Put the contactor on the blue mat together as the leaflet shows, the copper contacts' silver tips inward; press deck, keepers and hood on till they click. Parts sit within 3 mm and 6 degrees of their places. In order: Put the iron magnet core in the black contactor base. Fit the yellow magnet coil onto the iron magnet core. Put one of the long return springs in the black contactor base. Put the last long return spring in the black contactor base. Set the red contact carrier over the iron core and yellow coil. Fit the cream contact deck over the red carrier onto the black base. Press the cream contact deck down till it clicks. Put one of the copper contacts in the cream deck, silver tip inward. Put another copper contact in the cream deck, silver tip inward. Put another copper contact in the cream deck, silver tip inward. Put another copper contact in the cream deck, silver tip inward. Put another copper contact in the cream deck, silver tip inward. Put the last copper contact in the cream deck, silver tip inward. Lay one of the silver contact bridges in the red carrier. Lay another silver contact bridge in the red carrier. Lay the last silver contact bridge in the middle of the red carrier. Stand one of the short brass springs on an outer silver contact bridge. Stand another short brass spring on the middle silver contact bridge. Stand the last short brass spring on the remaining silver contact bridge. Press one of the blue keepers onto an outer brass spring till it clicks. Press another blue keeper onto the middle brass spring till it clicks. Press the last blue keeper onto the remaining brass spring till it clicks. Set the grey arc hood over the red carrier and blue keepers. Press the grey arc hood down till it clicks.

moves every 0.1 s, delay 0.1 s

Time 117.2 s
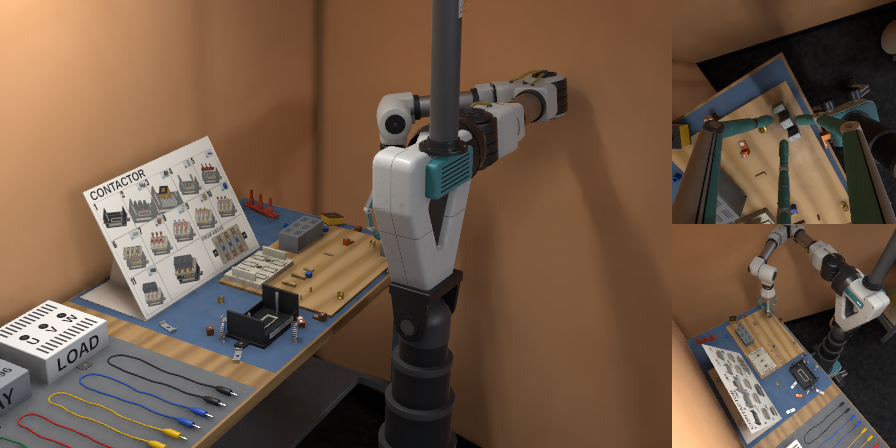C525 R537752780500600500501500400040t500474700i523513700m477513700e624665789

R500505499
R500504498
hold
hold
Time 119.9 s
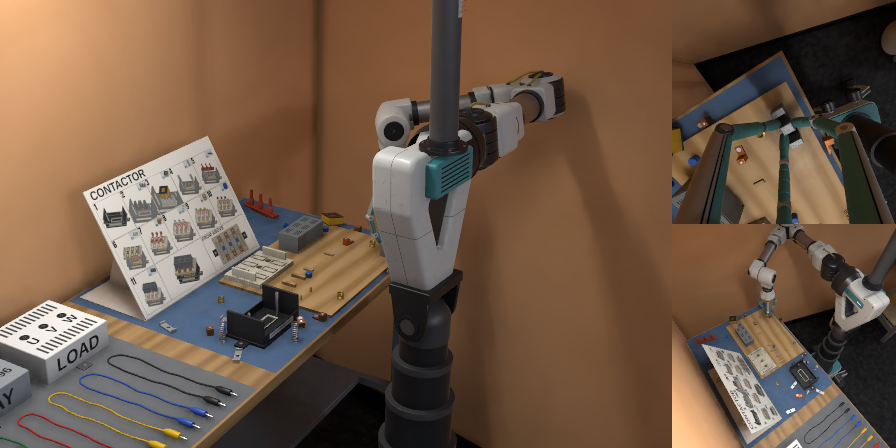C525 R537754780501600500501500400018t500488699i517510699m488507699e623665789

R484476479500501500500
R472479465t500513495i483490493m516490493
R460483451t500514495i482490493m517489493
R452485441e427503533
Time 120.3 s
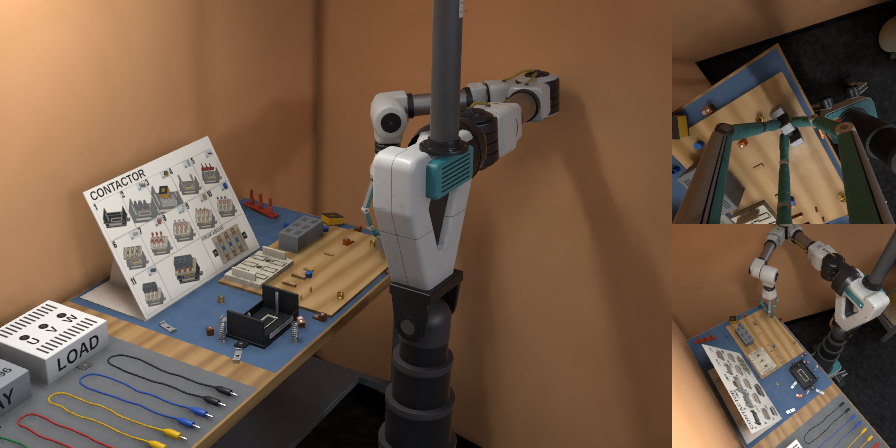C525 R533747775500600500500500400017t500488699i517509699m488507699e618665792

R449486435
R447486434
R448487434
R448487434e396501506
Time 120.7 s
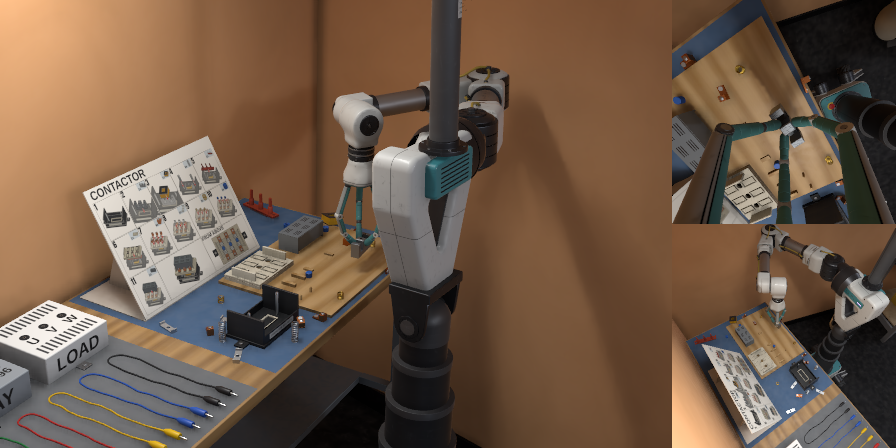C525 R516743755501600501500501400017t500488699i517509699m488508699e588666803

R448487434e396498496
R448487434e399496486
R448487434t500513496i481492494e403496477
R448487434e408496468
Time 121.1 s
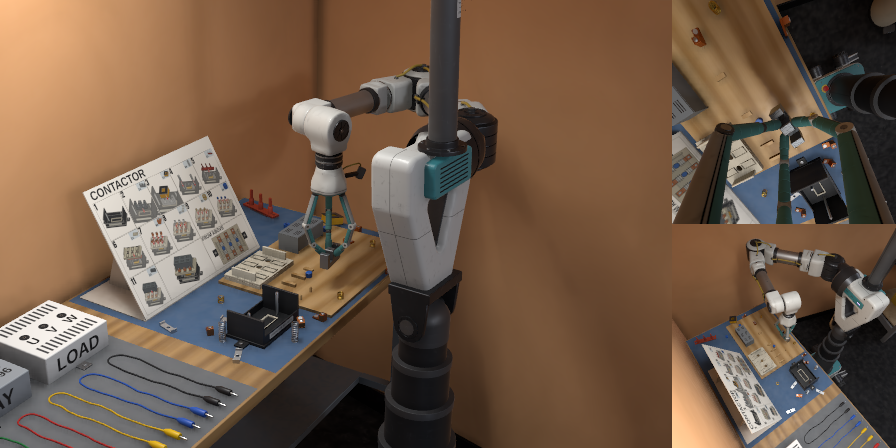C525 R498739733501600501500501400017t500488699i517509699m488508699e550666803

R448487434e414496461
R449487436e423495457
R452488438500501500500
R458494445
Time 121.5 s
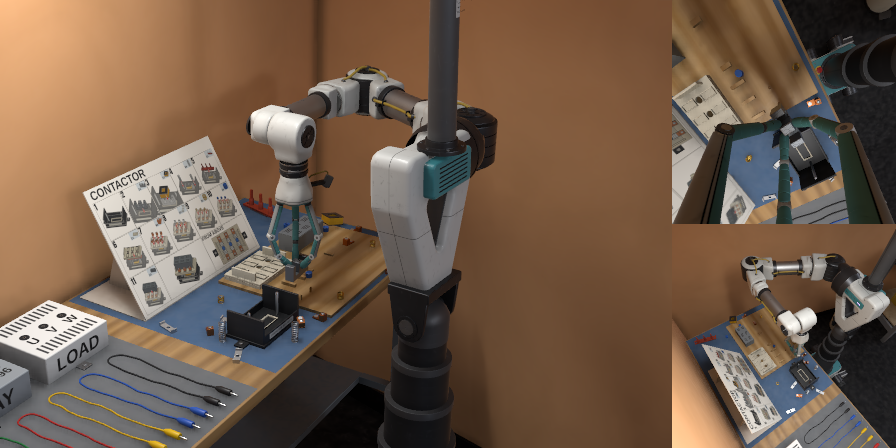C525 R478735708502600501500501400017t500489699i516510700m488508699e512664785

R465505454
R475520467
R484535479
R492542489
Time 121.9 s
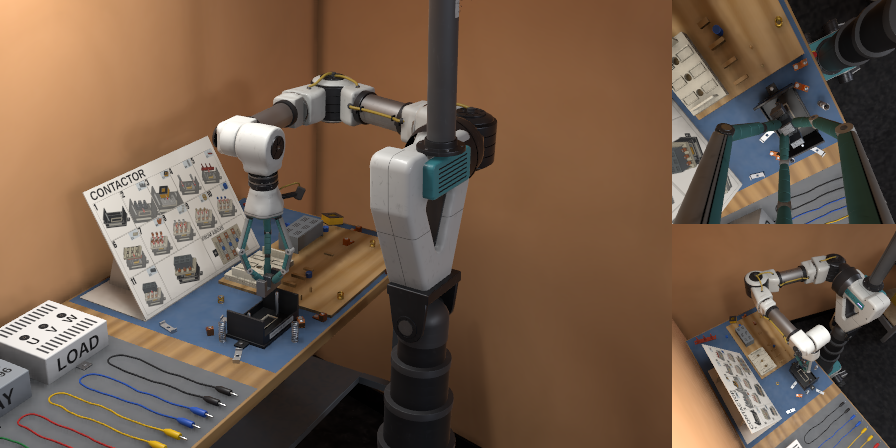C525 R468737694502600501499501400017t500489699i516510700m488508699e501665775

R497541495
R500531498
hold
hold
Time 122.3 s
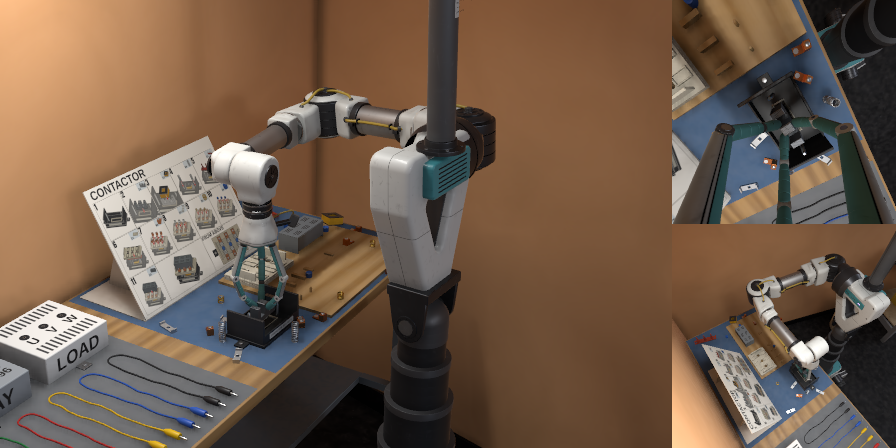C525 R466751692502600501499501400017t500489699i516510700m488508699e499673772

hold
hold
R500499499499502499500
R500500499498504499500
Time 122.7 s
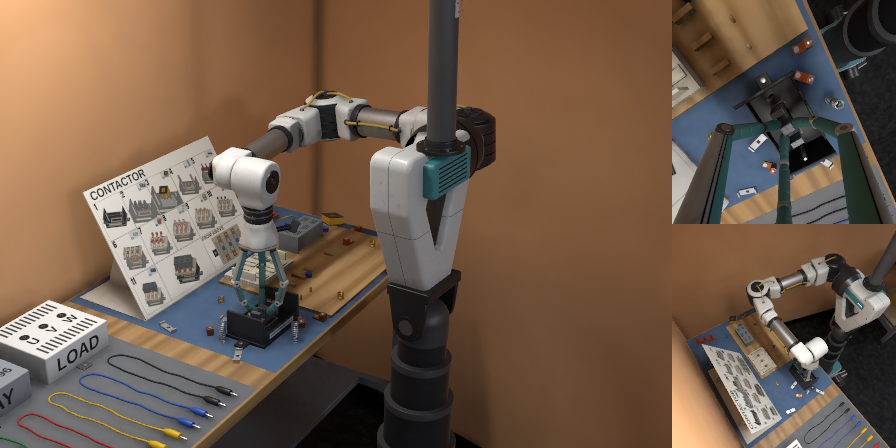C525 R466752692502600500498500400017t500489699i516510700m488508699e499674773

R500500499498504499500
R501501499t500512496i481490493m518489492
hold
R500501498
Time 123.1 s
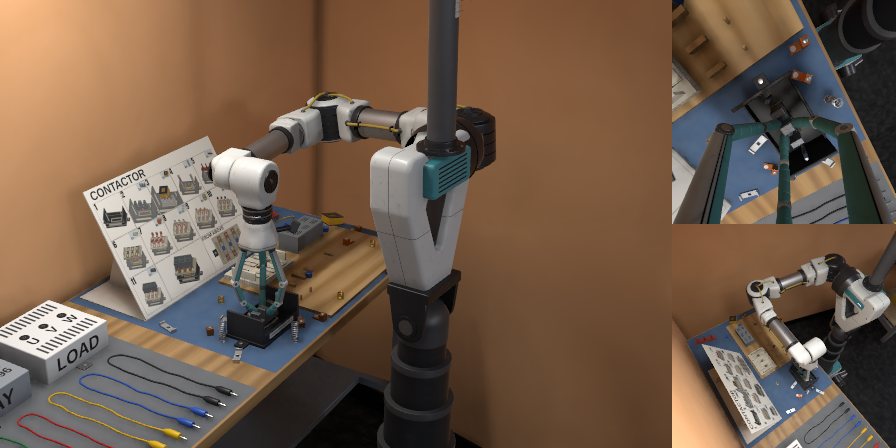C525 R466753692502600499495499400017t500489699i516510700m488508699e500675773

R500501499
R500502499
R500502499
hold
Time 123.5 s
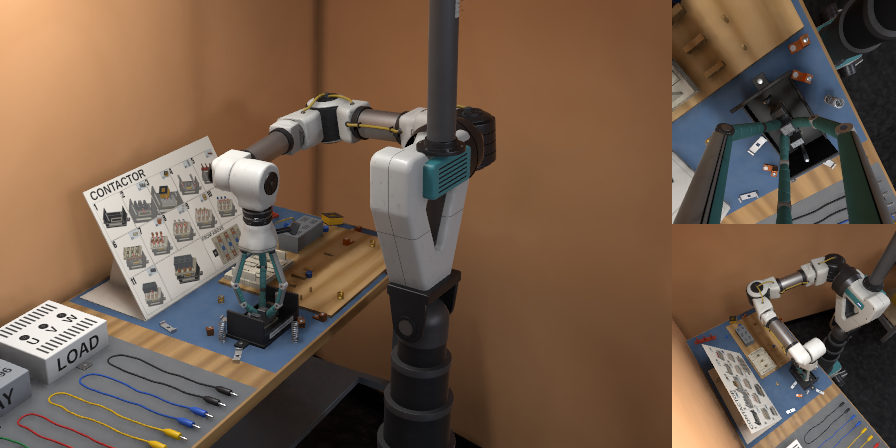C525 R466754692502600498495499400017t500489699i516510700m488508699e500675773

R500500498
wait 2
R500500499t500506498i490495497m509494496
Rt500501500i500500501m500500501
Rt500499500i501500500m499500500
Rt500499500i501501500m499501500
